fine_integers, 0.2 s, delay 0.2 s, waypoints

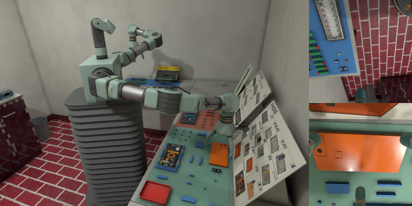R 608 -343 853, -1 1 -100, -78 -63 0, 119, tips 0 -67 147, 58 34 147, -58 34 147. L 164 588 1122, 0 0 -100, 0 -100 0, 142, tips 0 82 147, 71 -41 147, -71 -41 147. Base. Camera 281 -1075 1450, 1 91 -42, 100 -4 -6
60819,-34301,85259,-28313,13541,147,11882,0,-6738,14653,5840,3359,14655,-5848,3366,14657,16450,58802,112222,31401,-2,-35,14210,0,8201,14657,7110,-4106,14652,-7109,-4104,14653,0,0,0

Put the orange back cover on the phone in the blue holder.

61359,-34301,84306,-28090,14022,91,11918,0,-6723,14646,5876,3372,14649,-5885,3379,14650,16426,58733,112260,31405,0,-17,14210,0,8202,14656,7110,-4106,14652,-7111,-4105,14652,10,59,10
